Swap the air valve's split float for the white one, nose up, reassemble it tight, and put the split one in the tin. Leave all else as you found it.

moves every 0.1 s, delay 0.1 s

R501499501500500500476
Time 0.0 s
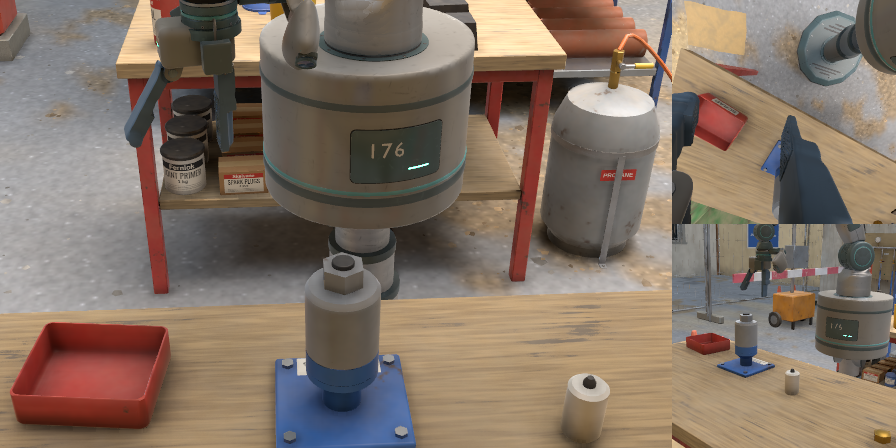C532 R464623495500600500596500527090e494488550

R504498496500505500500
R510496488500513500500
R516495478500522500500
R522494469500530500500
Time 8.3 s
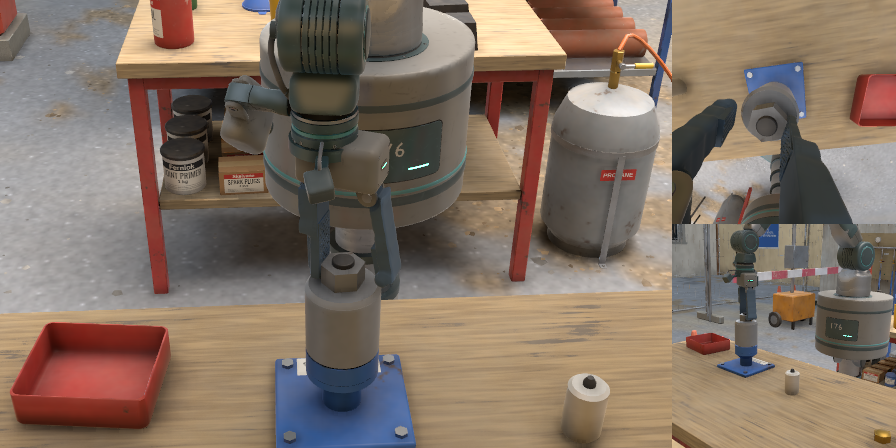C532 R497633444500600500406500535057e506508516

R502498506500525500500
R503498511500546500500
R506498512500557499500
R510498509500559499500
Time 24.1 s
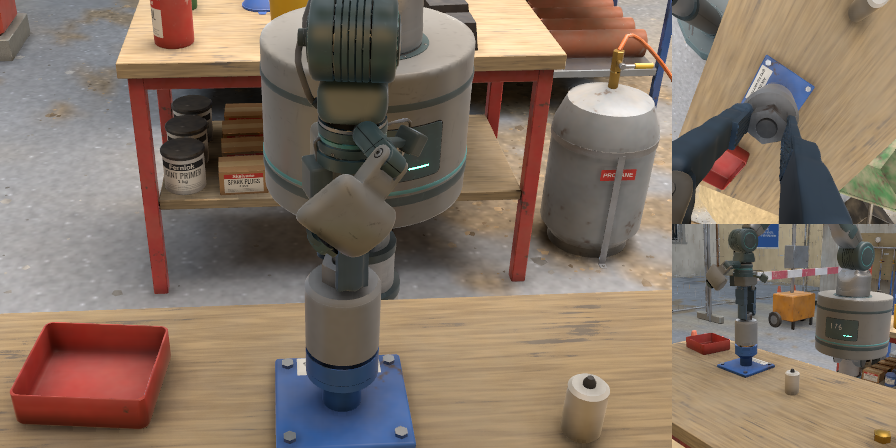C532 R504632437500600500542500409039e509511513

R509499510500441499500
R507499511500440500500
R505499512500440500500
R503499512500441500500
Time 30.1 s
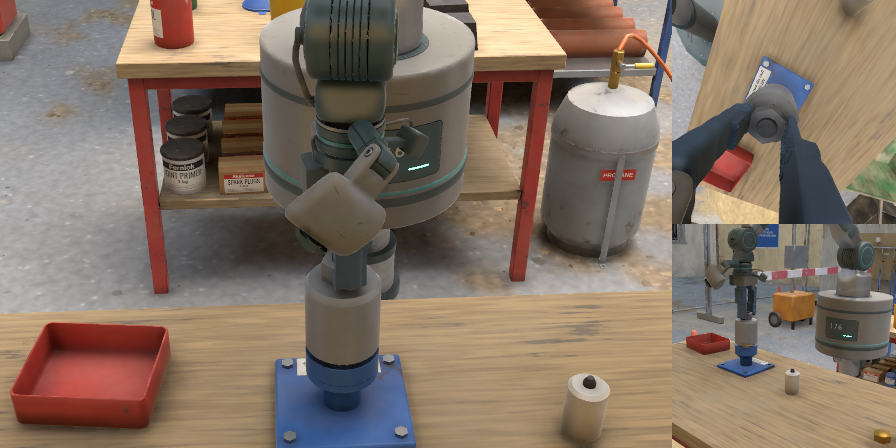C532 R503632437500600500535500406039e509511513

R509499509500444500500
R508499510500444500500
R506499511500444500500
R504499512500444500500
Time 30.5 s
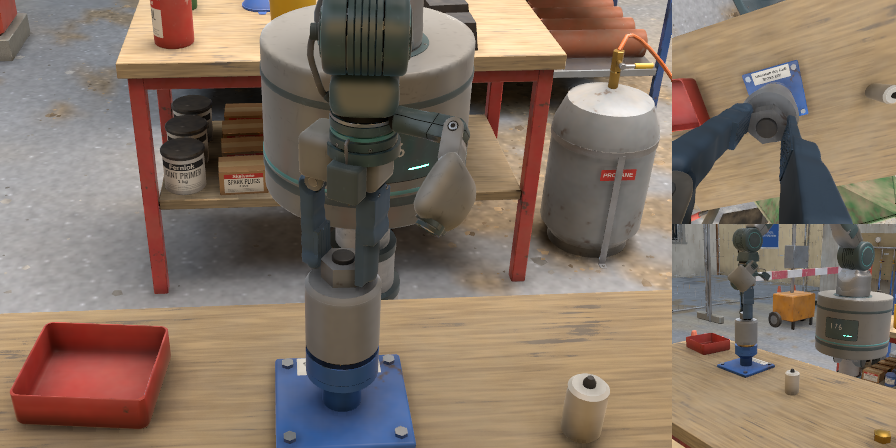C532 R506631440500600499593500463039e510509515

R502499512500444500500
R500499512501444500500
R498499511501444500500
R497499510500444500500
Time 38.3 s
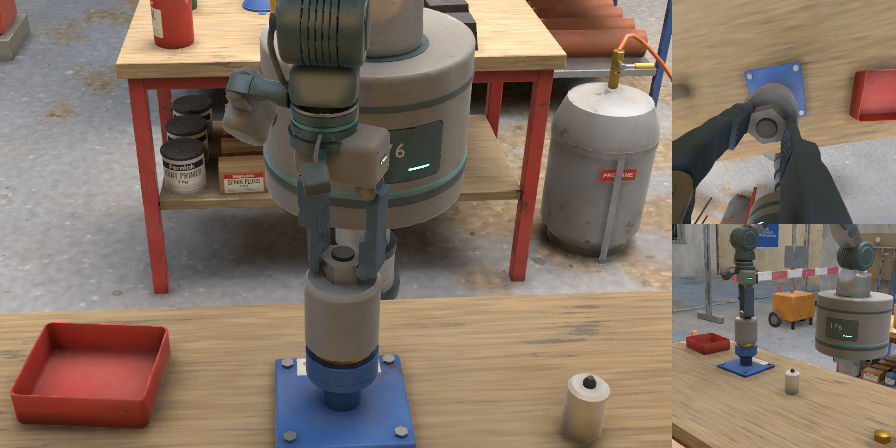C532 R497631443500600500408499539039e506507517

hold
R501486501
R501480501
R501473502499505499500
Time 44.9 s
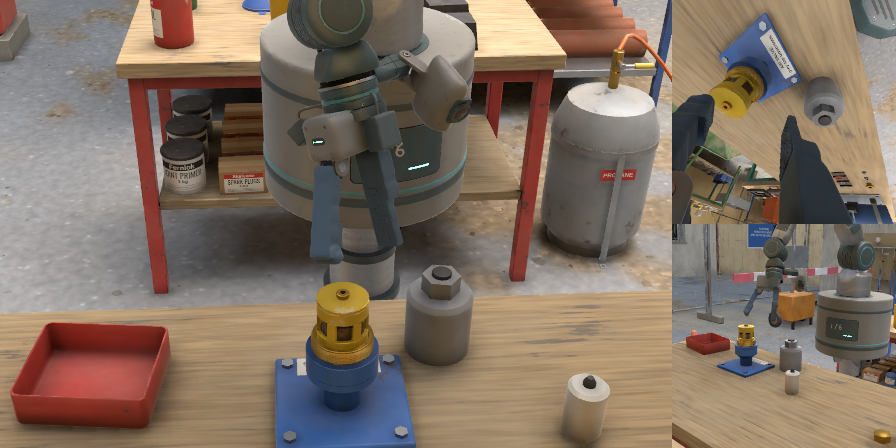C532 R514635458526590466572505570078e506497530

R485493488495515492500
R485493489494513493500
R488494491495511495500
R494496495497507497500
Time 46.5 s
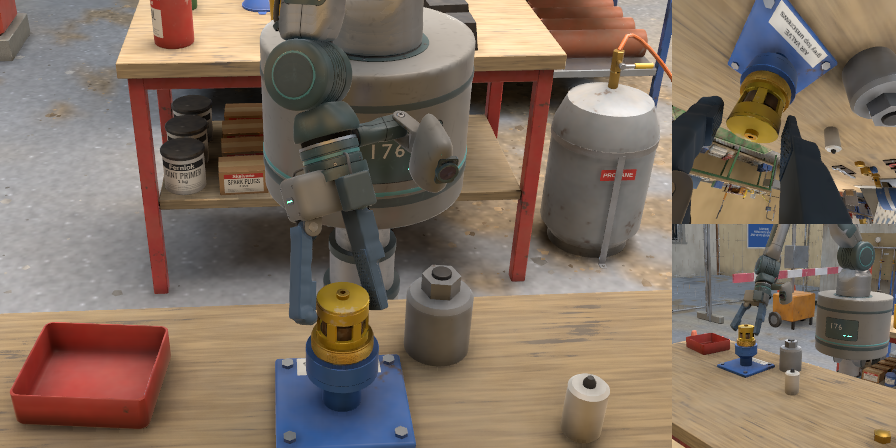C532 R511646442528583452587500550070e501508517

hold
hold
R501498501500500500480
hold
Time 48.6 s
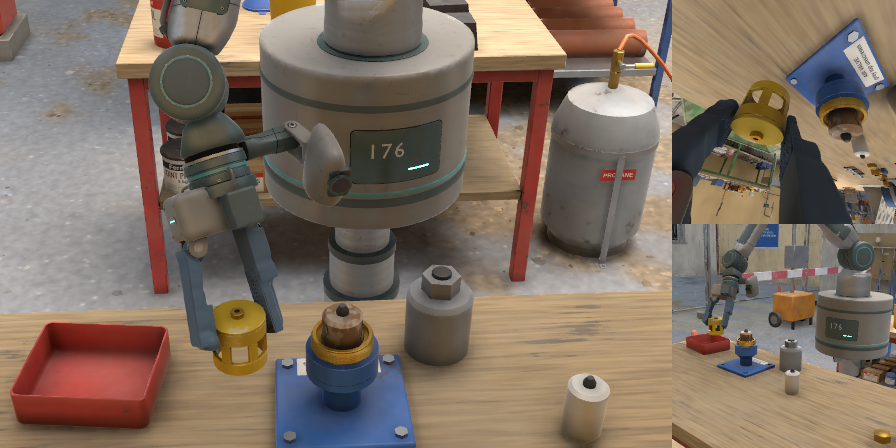C532 R481643428531583454584499555055e486515515

R480540492
R489543496
R496543499500500501500
R500536502
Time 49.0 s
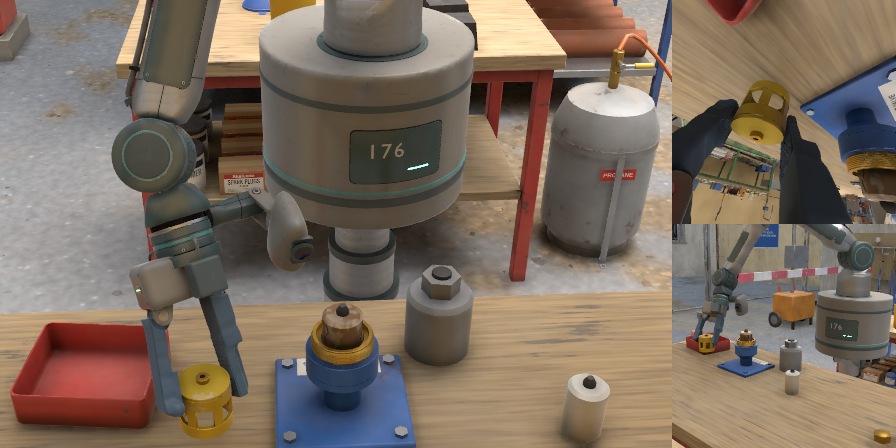C532 R474661424531583454583499555055e478530507

R501525502
R501512502
hold
hold
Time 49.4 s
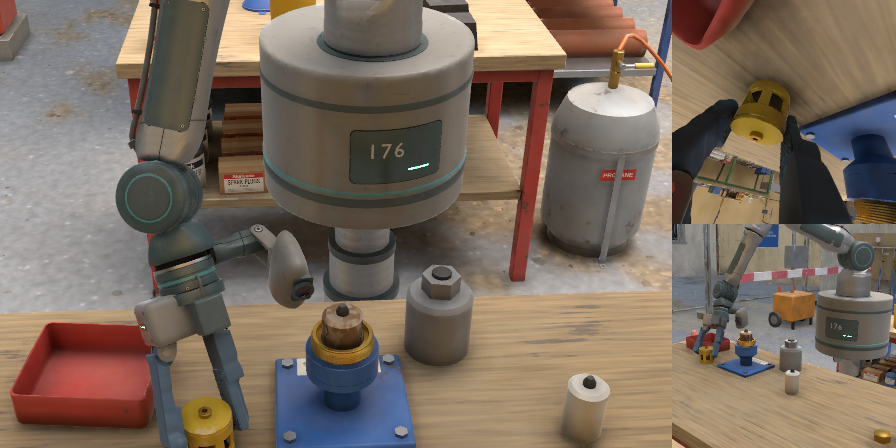C532 R474671424531583453583500555056e476539503

R501500502500500499517
hold
R501500502500500500500
hold
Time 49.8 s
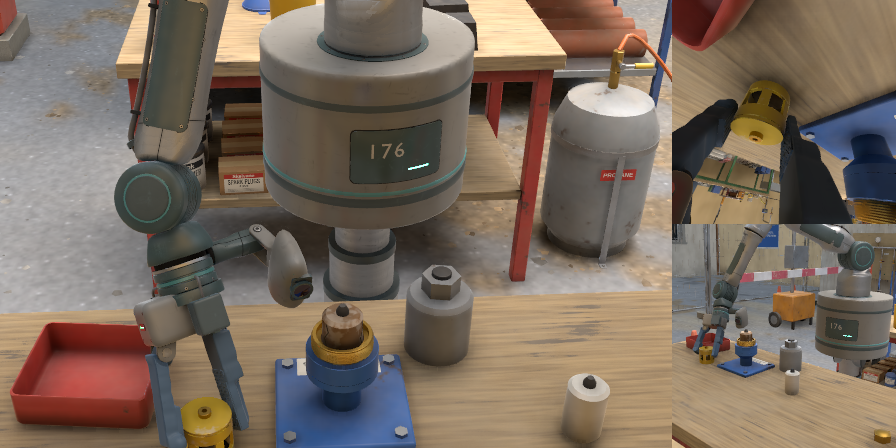C532 R474671424531583453583500555063e476539503

hold
hold
R501496501
R502485502
R504472503
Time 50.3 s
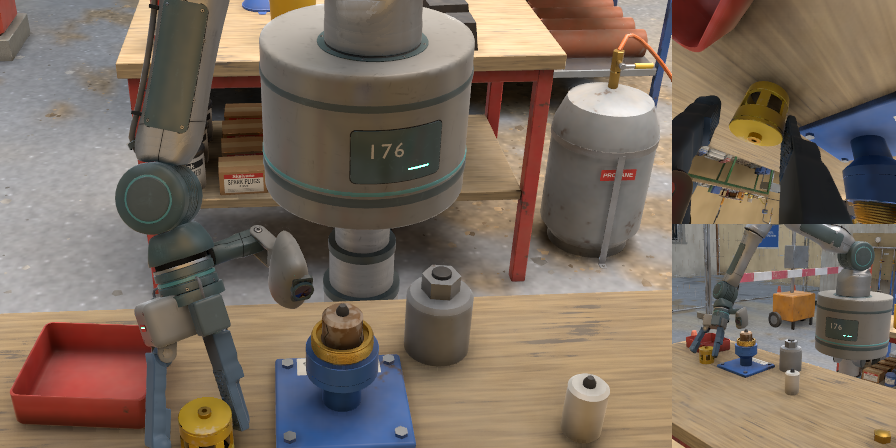C532 R474671424531583453583500555073e476539503

R505461503
R506457505500500500493
R511456509
R518459514500501500500
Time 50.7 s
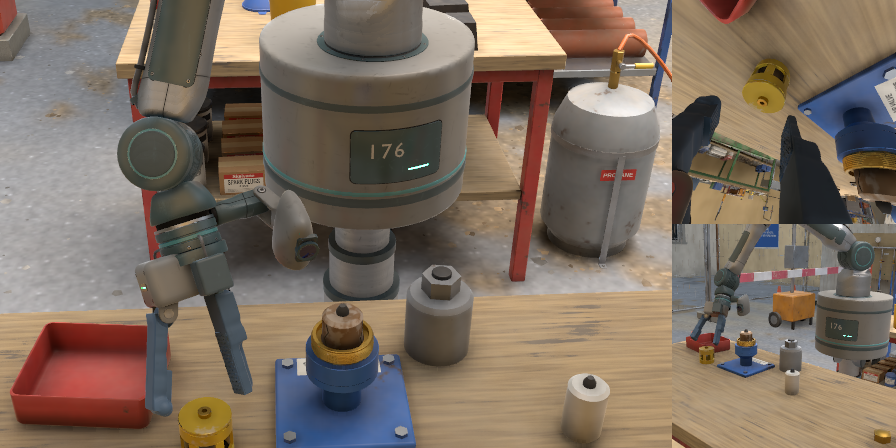C532 R475657425531583453584500555073e479528508

R527467521
R532475526501501500500
R536481529501501500500
R537484529500501500500
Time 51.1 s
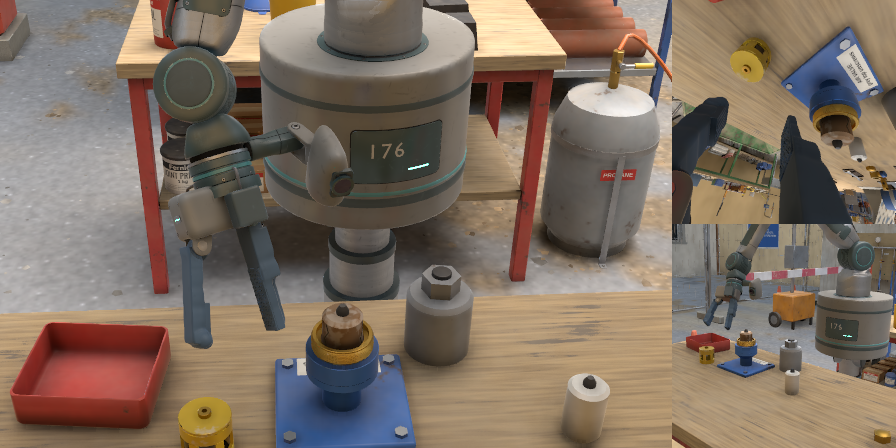C532 R485643434530583453585500553066e487513517

R537486529500502500500
R534487528
R527489523501501500500
R519493517
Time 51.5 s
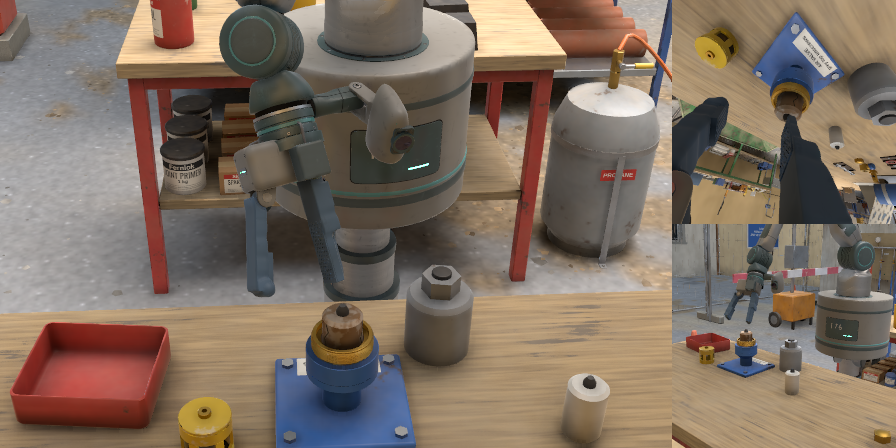C532 R500637445528583452586501551066e496503525

R510496509
R504498503
hold
hold
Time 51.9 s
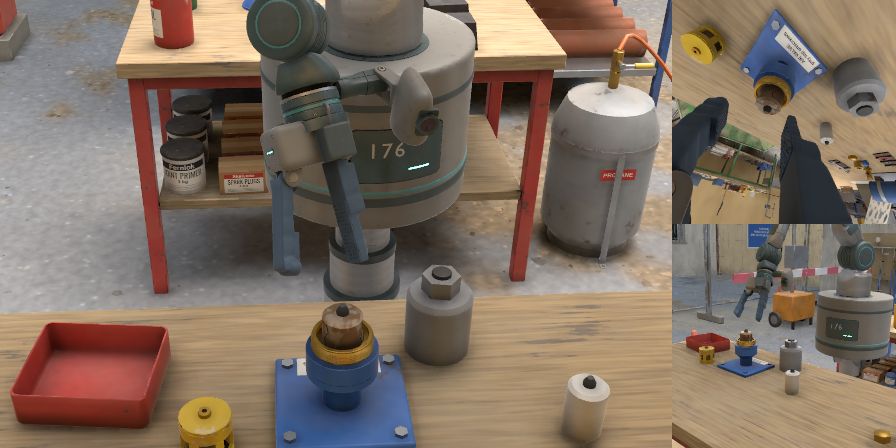C532 R505635450528583452586500551066e499500528

R503507497500500500492
R506516492
R508522487
R508523487
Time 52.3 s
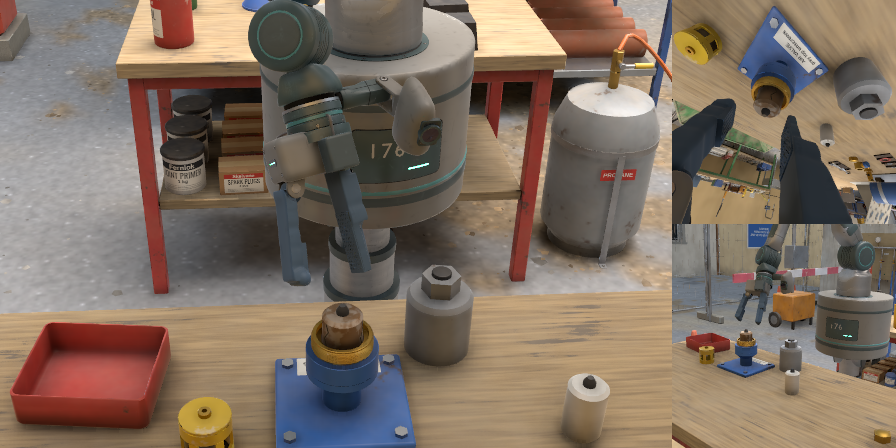C532 R506638448528583453586500551058e499503524

R507521489
R505516491
R501508494
R499501498
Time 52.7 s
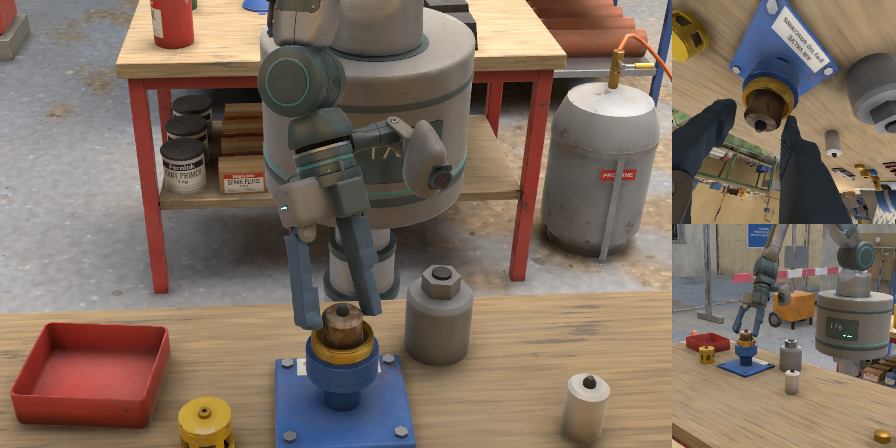C532 R509648442528583453586500551058e500510516

R498498500
hold
hold
R501499501500500500481
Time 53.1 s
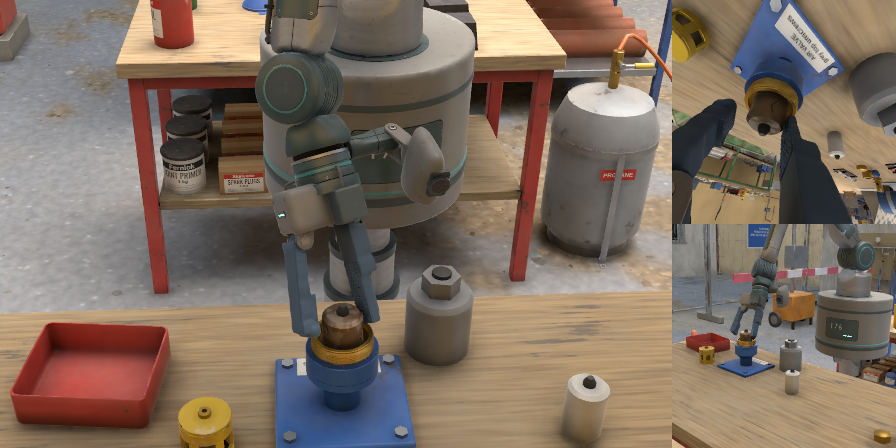C532 R508648441528583452586500551058e499511515

hold
hold
hold
hold
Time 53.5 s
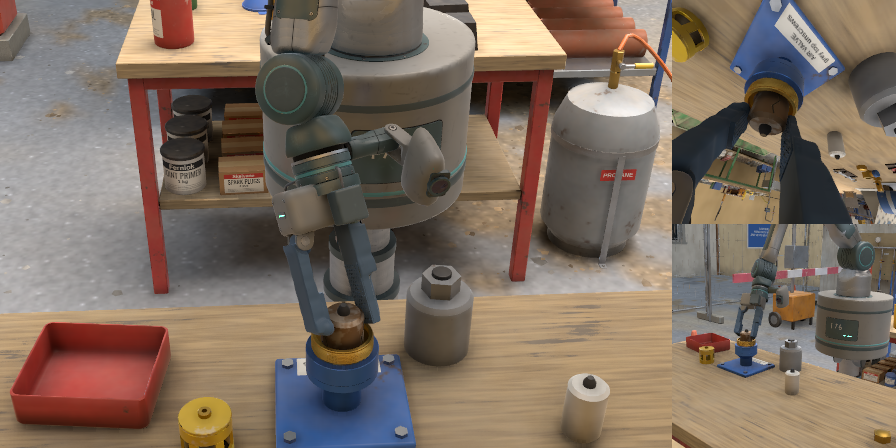C532 R508648441528583452586500551043e499511515

hold
R501487501500500500495
R501475501
R500467502
R499467502
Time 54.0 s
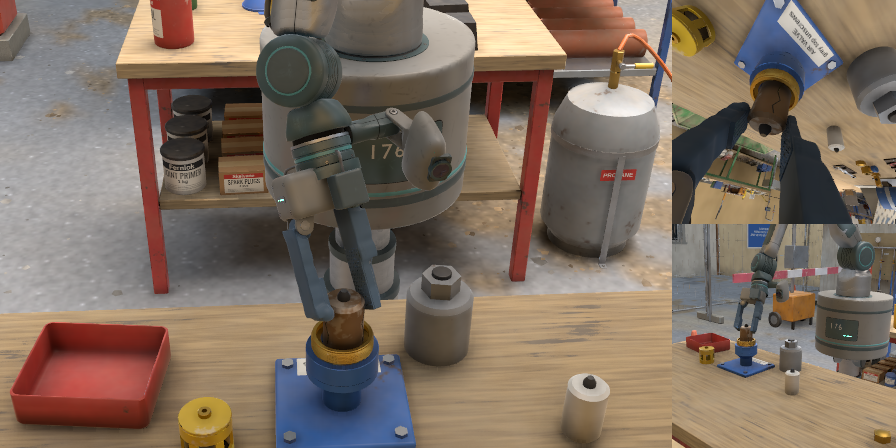C532 R508642441528583453586500551042e500508518

R490469501499502500500
R478475502499504500500
R464488504500507500500
R454501505500509500500
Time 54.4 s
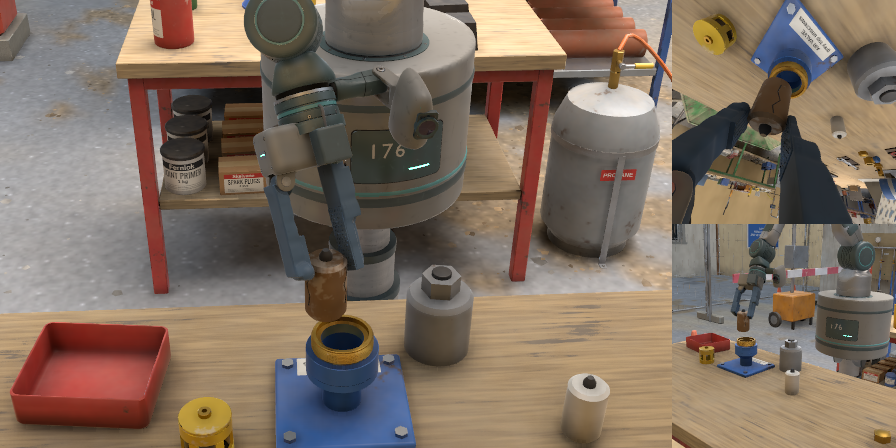C532 R502631442526583451588500547042e499501526

R450509505500510500500
R449509506500510501500
R449509507500510501500
R449508507500510501500
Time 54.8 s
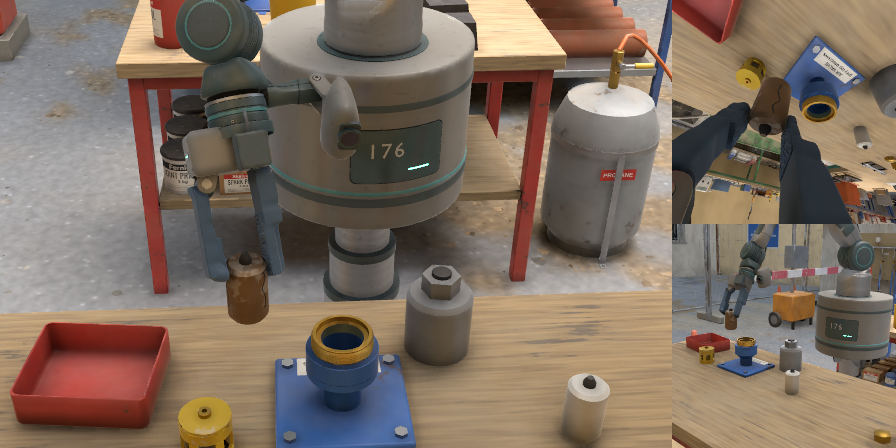C532 R480634443519583448594499534042e490503527

R449509506500510501500
R450509505500509501500
R450509506500509501500
R449508506500510501500
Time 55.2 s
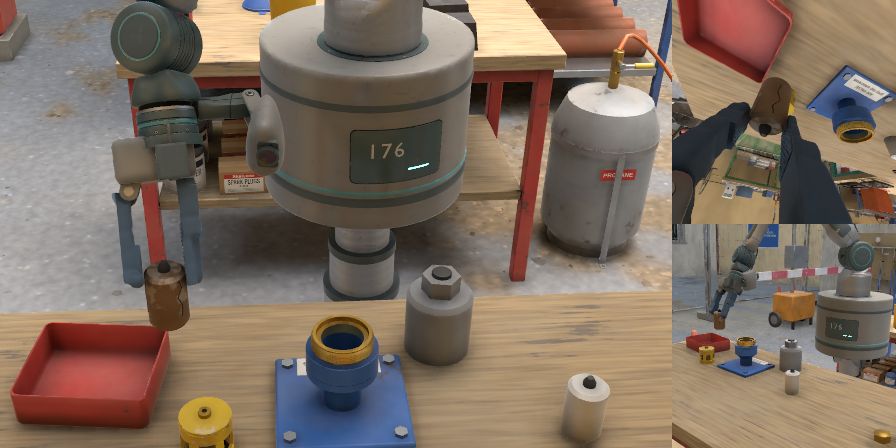C532 R458639445512583446598499521042e479507526

R451509506500510501500
R456511505499509500500
R472516504499506500500
R488518503500503501500
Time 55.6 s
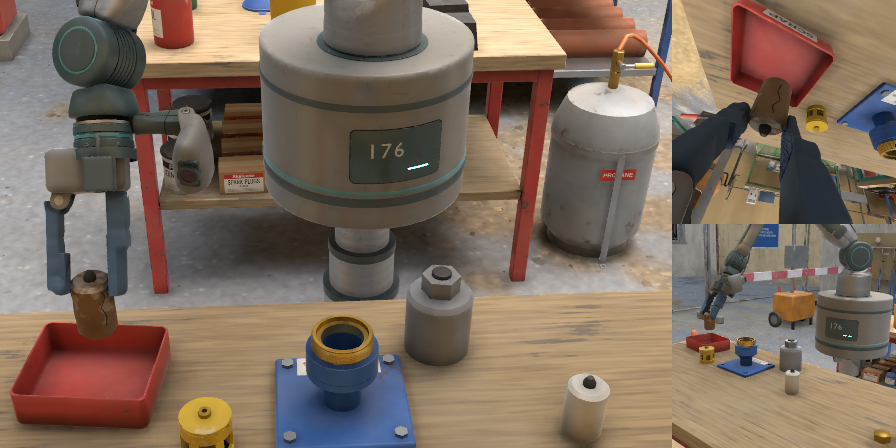C532 R437644446505583445600499508042e469513526

R498511501
R501502501
hold
hold
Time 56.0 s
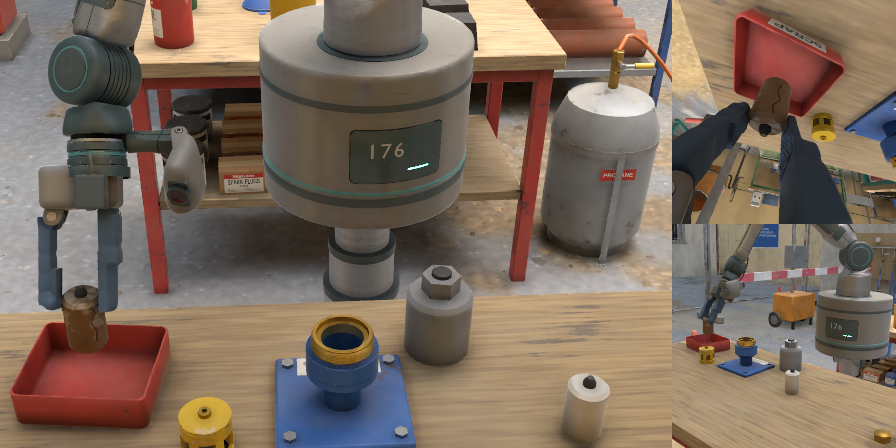C532 R436648446503583445600500506042e466517524

R501508501
R501518501
R501526502
R501527502
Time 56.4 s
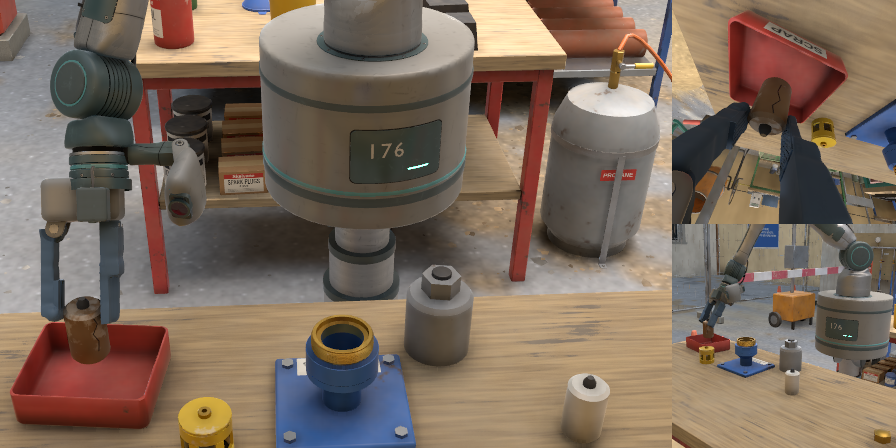C532 R436654446504583445600500506042e465519523

R501524502
R501517502
R501508502
R501502501500500500518
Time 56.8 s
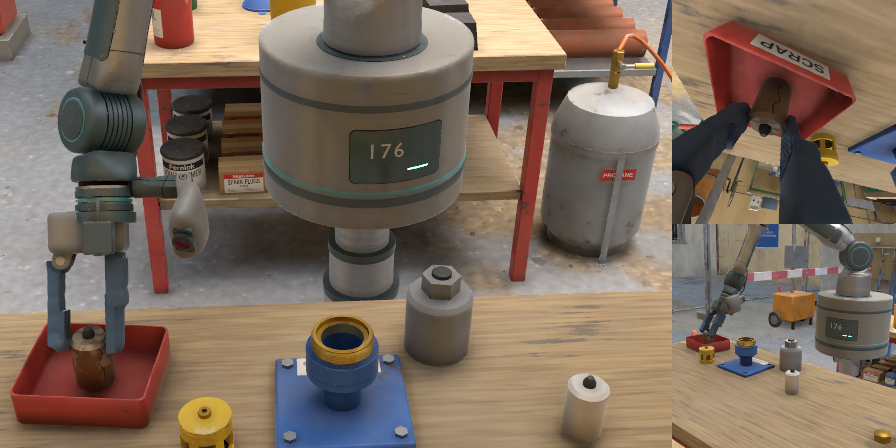C532 R436664446504583445600500506043e462527519

hold
hold
R501499501
hold
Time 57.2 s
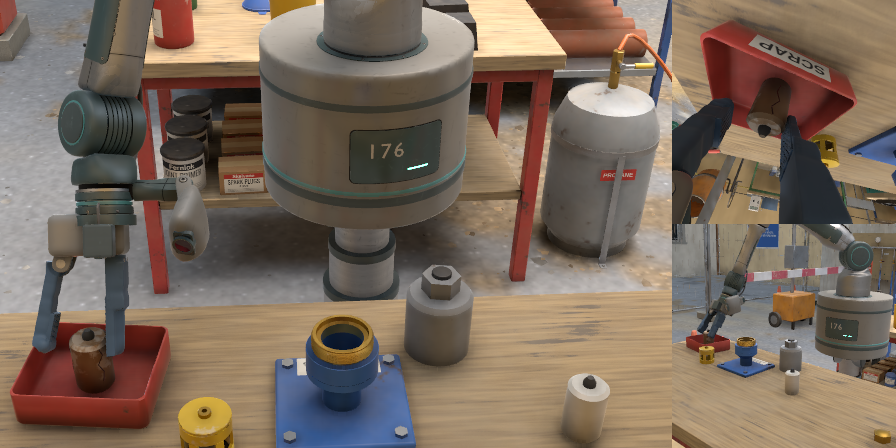C532 R436664446504583445600500506061e461528518

hold
R503484501
R506469501500500500505
R513460501500498500500
R522463500500496500500
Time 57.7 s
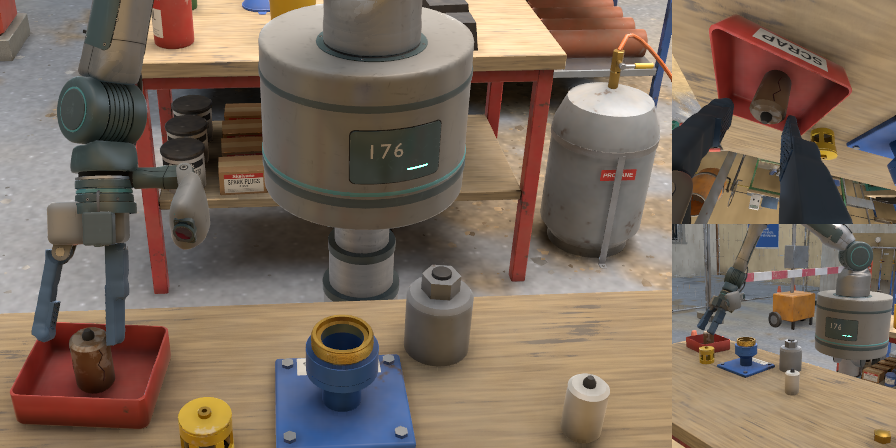C532 R437658446504583445600500506061e464523521

R535476498500493500500
R548490498500491500500
R554498499500490500500
R554498499500489500500
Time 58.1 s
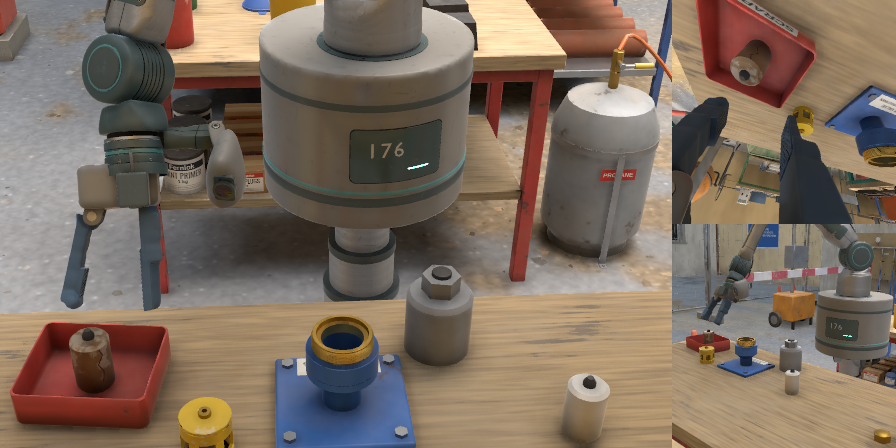C532 R451648446508584446599500515066e473514523

R553499499500489499500
R553499499499490499500
R554498499499490499500
R554498498500489500500
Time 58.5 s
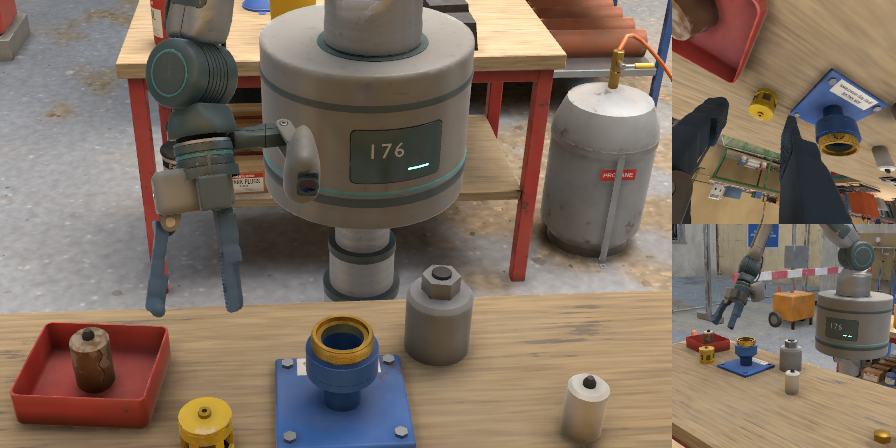C532 R474648445517583447595500530066e482511520

R553499498500489500500
R552499499500490499500
R552498499500490499500
R553498499500489500500
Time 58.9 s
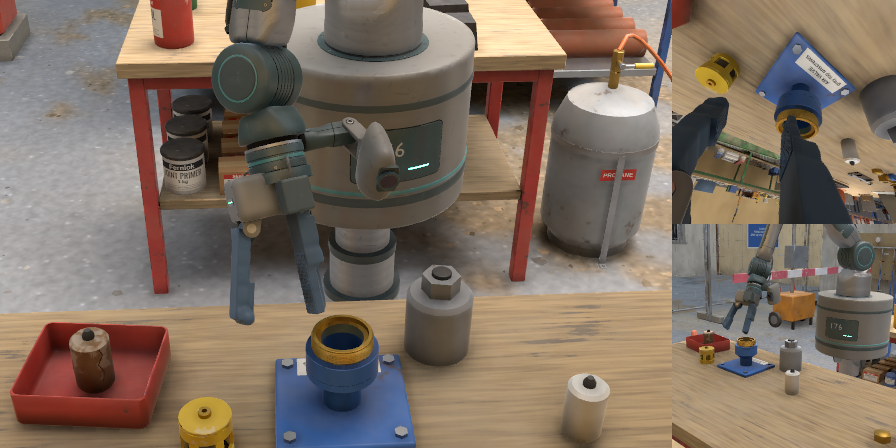C532 R496648444524583450590500544066e493510518

R553499498500489500500
R552499498500490499500
R552498498500490499500
R552498499499489499500
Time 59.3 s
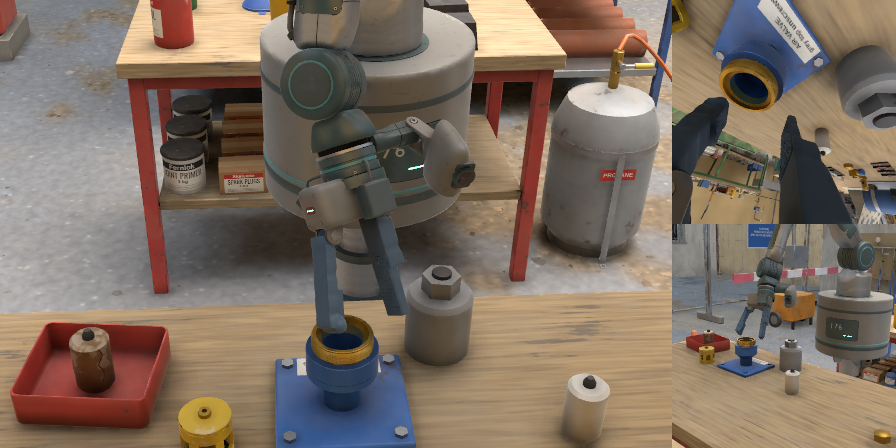C532 R519648443531584455582500557066e504510515

R552499499499489500500
R552499498500490500500
R552498498500490499500
R551498498500490499500
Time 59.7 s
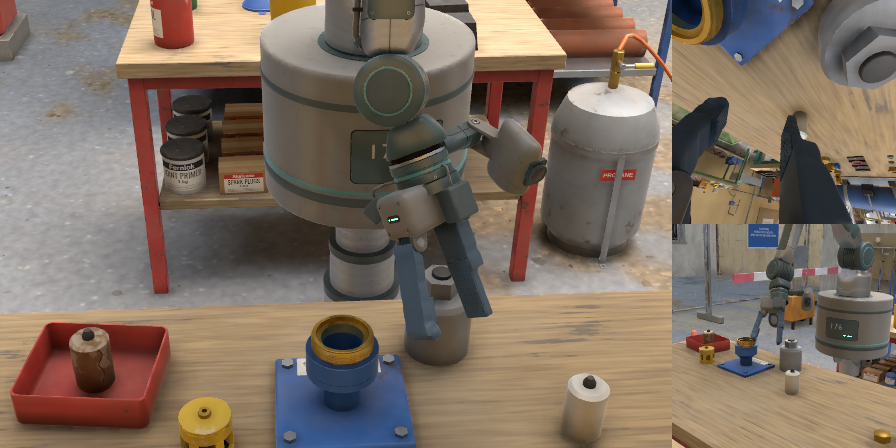C532 R541647442538584460572501569066e516511514

R550499498500490499500
R546500498499490499500
R532506499499493500500
R517511500500497500500
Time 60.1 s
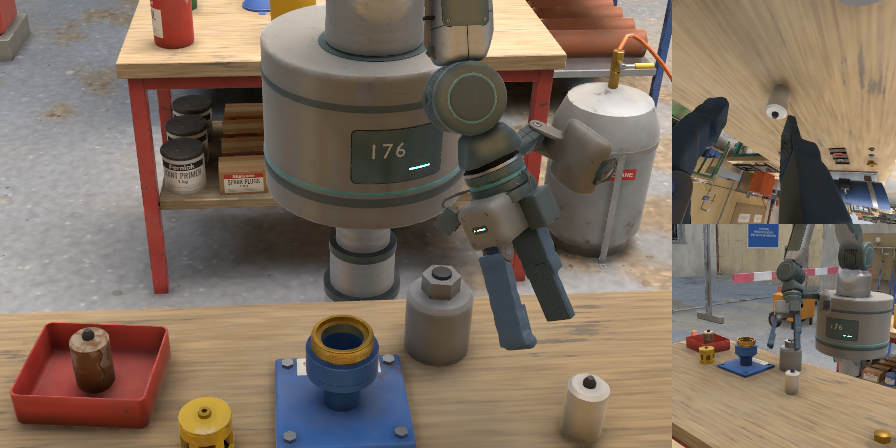C532 R563648442544583466561500579066e526513512

R506508501500499499500
hold
hold
hold
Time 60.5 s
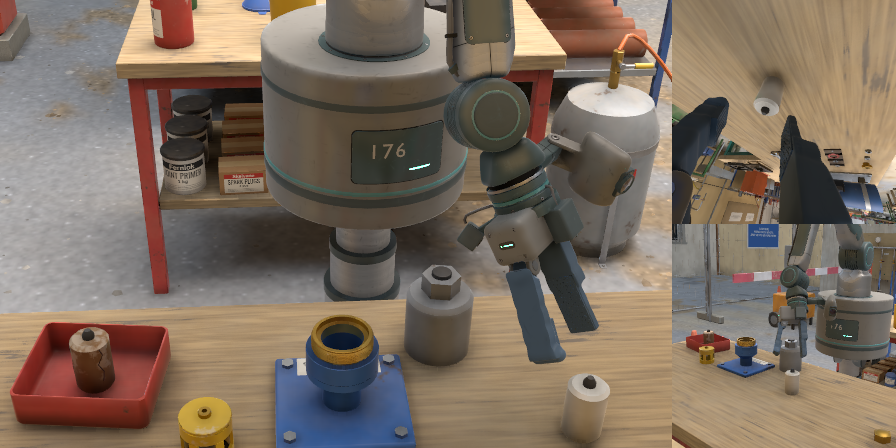C532 R567651442545583468558500581066e529516510

hold
hold
hold
R499499500
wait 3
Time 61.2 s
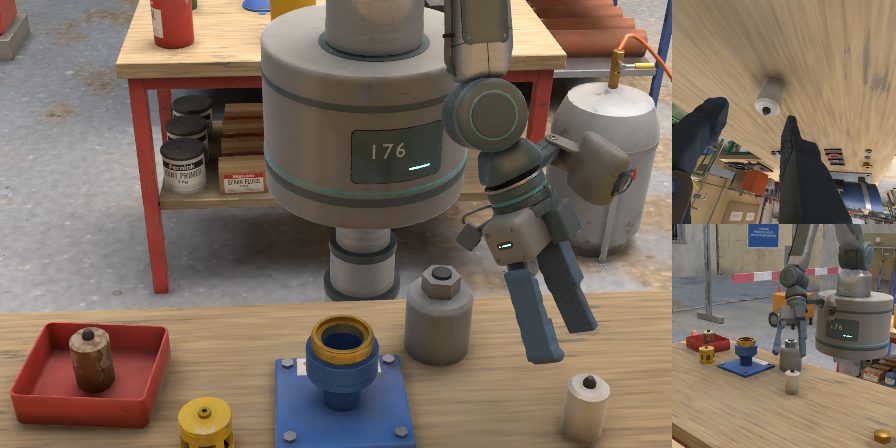C532 R567651441545583468559500581066e529516510

R505507498500500500492
R510516494
R513522490
R513523489
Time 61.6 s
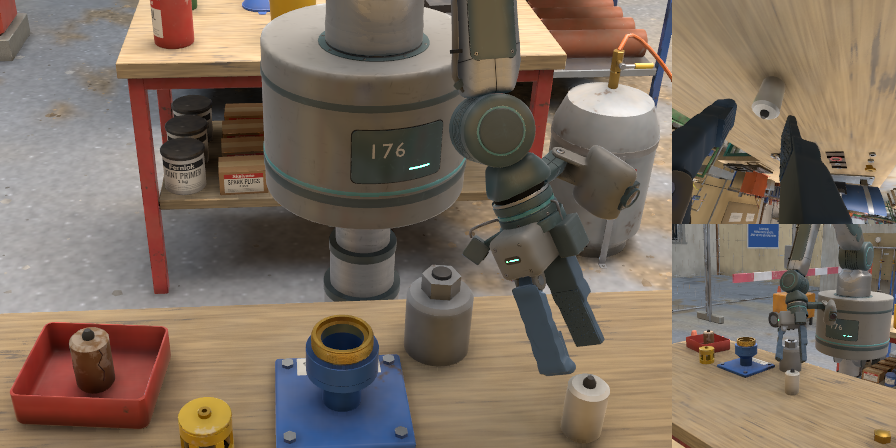C532 R570656439545583468559500581058e530519508

R511520491
R509516493
R504508495
R499501497
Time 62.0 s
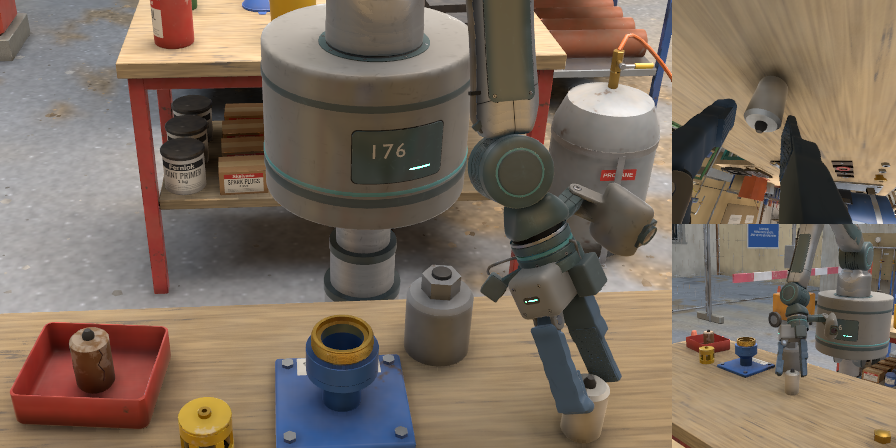C532 R574664435545583468558500581058e534528502

R497498499
hold
R500499501
R500499501500500500481
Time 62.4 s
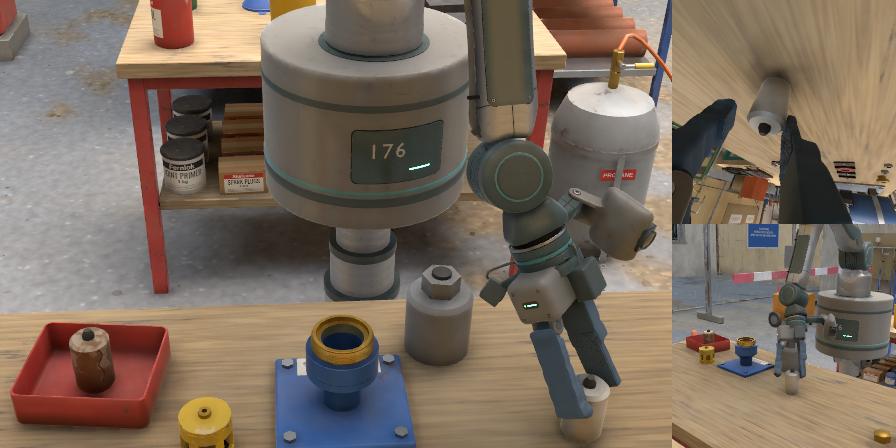C532 R574664434545583468559500581058e534529502

hold
hold
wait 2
R500499501500500500495
hold
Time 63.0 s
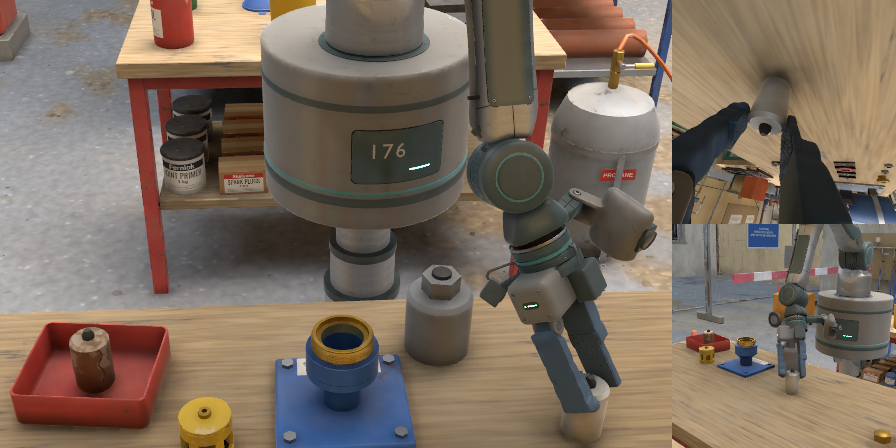C532 R574664434545583468559500581043e534529502

hold
R500486501
R499472501
R493461502499501500500
